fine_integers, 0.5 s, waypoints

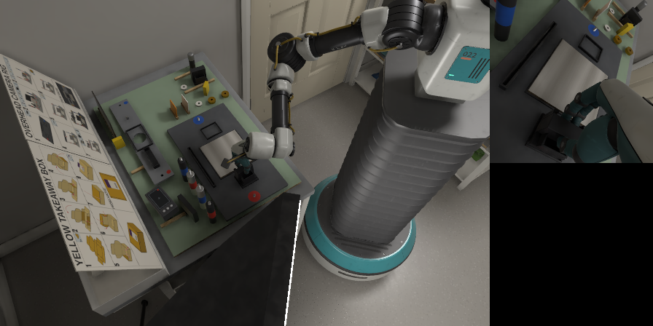R 243 -546 888, 11 13 -99, -71 -68 -17, 15, tips 16 30 124, 24 60 126, 7 61 125, -10 43 56, -22 42 51. Base. Camera 860 -390 1948, -51 -13 -85, -23 97 -1
24253,-54617,88836,-27418,11680,-703,1540,1563,3000,12403,2431,6007,12555,674,6073,12502,-995,4317,5574,-2169,4167,5123,0,0,0

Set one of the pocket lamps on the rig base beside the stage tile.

24261,-54116,88298,-27984,11887,-974,76,1913,5998,11206,2100,4451,11942,535,4732,11826,-1008,4346,5547,-2102,4078,5197,-4,-3,2
